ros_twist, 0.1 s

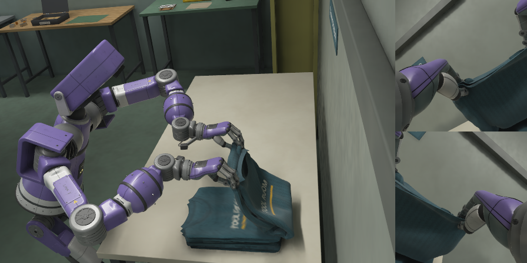R 666 -173 1068, 71 -2 -70, 70 -1 71, 1, tips 9 36 123, 22 49 125, 4 53 129, -13 47 122. L 667 28 1069, 71 -4 -70, -70 4 -71, 1, tips 21 -36 125, 21 -53 127, 4 -50 127, -12 -47 122. Base. Camera 831 -1202 1858, -21 84 -50, 98 17 -13

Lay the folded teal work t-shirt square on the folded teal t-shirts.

right_twist: {linear: {x: -0.077, y: -0.005, z: -0.069}, angular: {x: -0.02, y: -0.12, z: 0.00}}
right_gripper: {position: 0.000}
right_thumb: {thumb_x: 0.000, thumb_y: 0.000, thumb_z: 0.000}
right_index: {index_x: 0.000, index_y: 0.000, index_z: 0.000}
right_middle: {middle_x: 0.000, middle_y: 0.000, middle_z: 0.000}
right_ring: {ring_x: 0.000, ring_y: 0.000, ring_z: 0.000}
left_twist: {linear: {x: -0.085, y: -0.001, z: -0.070}, angular: {x: 0.00, y: 0.00, z: 0.00}}
left_gripper: {position: 0.000}
left_thumb: {thumb_x: 0.000, thumb_y: 0.000, thumb_z: 0.000}
left_index: {index_x: 0.000, index_y: 0.000, index_z: 0.000}
left_middle: {middle_x: 0.000, middle_y: 0.000, middle_z: 0.000}
left_ring: {ring_x: 0.000, ring_y: 0.000, ring_z: 0.000}
cmd_vel: {linear: {x: 0.000, y: 0.000}, angular: {z: 0.00}}
